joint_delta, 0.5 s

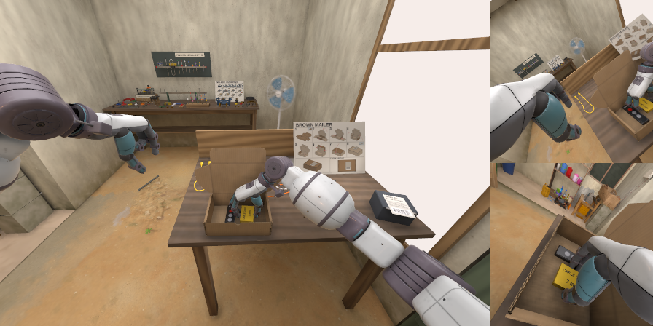R joints 78 27 -50 89 77 -77 -39, 745 -7 847, -1 -1 -100, 11 99 -1, 50, tips 21 21 153, 30 91 154, 6 92 154. L joints 81 64 -30 130 58 -82 42, 658 274 1165, 25 -4 -97, -95 16 -25, 31, tips 21 -23 153, 21 -93 155, 9 -54 93. Torso joints 435. Base. Head 0 31. Camera 227 1 1412, 85 0 -52, 0 -100 0

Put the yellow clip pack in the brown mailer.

R497499499496497504496486t500503500i500498500m500499500 L500500500499500500499499t500500500i500500500m500500500 B500500500
